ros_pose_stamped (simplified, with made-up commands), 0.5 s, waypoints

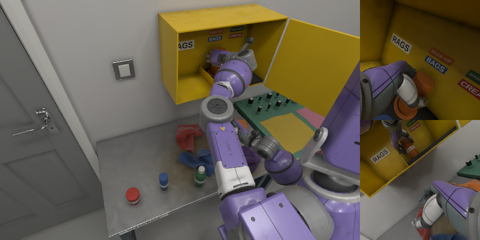R 494 1 201, 52 78 -34, 83 -56 0, 48, tips 15 15 124, 21 78 125, 3 79 125, -12 79 122. L 749 -129 403, 69 -52 -49, -62 -79 -3, 51, tips 14 -18 124, 21 -85 128, 4 -84 126, -13 -84 122. Base. Camera 29 384 824, 65 -29 -70, -38 -92 2
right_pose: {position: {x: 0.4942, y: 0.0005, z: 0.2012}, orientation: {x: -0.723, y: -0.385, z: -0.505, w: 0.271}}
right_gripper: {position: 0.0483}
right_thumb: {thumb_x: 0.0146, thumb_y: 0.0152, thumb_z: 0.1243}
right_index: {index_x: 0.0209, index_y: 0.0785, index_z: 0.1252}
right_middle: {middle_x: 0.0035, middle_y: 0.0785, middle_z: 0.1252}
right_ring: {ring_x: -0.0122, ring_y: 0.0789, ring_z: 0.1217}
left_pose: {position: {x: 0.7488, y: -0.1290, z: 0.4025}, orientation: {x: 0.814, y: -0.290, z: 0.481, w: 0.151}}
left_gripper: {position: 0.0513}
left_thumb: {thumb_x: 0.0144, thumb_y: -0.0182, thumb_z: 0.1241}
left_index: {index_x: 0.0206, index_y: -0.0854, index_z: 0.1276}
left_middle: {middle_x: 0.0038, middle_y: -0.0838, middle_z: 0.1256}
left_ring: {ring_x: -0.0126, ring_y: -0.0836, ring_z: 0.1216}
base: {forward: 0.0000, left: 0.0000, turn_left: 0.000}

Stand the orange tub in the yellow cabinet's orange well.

right_pose: {position: {x: 0.4940, y: 0.0004, z: 0.2012}, orientation: {x: -0.723, y: -0.385, z: -0.506, w: 0.271}}
right_gripper: {position: 0.0478}
right_middle: {middle_x: 0.0036, middle_y: 0.0777, middle_z: 0.1251}
right_ring: {ring_x: -0.0121, ring_y: 0.0781, ring_z: 0.1219}
left_pose: {position: {x: 0.7504, y: -0.1317, z: 0.4010}, orientation: {x: 0.812, y: -0.289, z: 0.484, w: 0.153}}
left_gripper: {position: 0.0364}
left_thumb: {thumb_x: 0.0146, thumb_y: -0.0390, thumb_z: 0.1199}
left_index: {index_x: 0.0206, index_y: -0.0844, index_z: 0.1277}
left_middle: {middle_x: 0.0047, middle_y: -0.0658, middle_z: 0.1216}
left_ring: {ring_x: -0.0123, ring_y: -0.0817, ring_z: 0.1214}
